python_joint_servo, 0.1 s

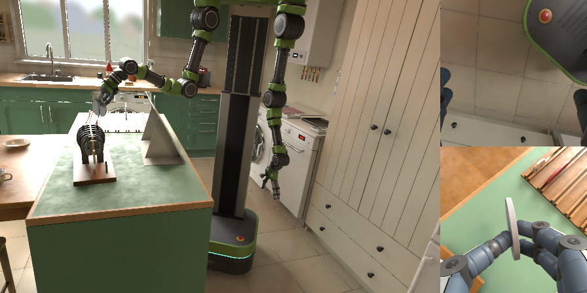R joints 41 9 106 -5 -70 134, 424 -631 1099, -20 -54 -82, -98 18 12, 0, tips 0 -8 144, 12 9 146, -12 9 146. L joints 35 -9 40 0 -66 0, 145 266 628, 8 5 -100, -82 -56 -10, 126, tips 0 75 145, 12 -74 147, -12 -74 147. Torso joints 803. Base. Camera 1662 183 1427, -93 -15 -34, -19 98 9
right.servo_j([0.714, 0.154, 1.855, -0.095, -1.225, 2.343])
right.gripper.move(0.000)
right.move_thumb(0.000, -0.008, 0.144)
right.move_index(0.012, 0.009, 0.146)
right.move_middle(-0.012, 0.009, 0.146)
left.servo_j([0.610, -0.152, 0.701, -0.006, -1.151, -0.006])
left.gripper.move(0.126)
left.move_thumb(0.000, 0.075, 0.145)
left.move_index(0.012, -0.074, 0.147)
left.move_middle(-0.012, -0.074, 0.147)
torso.move(0.803)
base.move(0.000, 0.000, 0.000)

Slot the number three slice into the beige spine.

right.servo_j([0.609, 0.197, 1.841, -0.061, -1.246, 2.313])
right.move_thumb(0.000, 0.015, 0.132)
right.move_index(0.012, -0.009, 0.137)
right.move_middle(-0.012, -0.010, 0.136)
left.servo_j([0.611, -0.152, 0.702, -0.006, -1.151, -0.007])
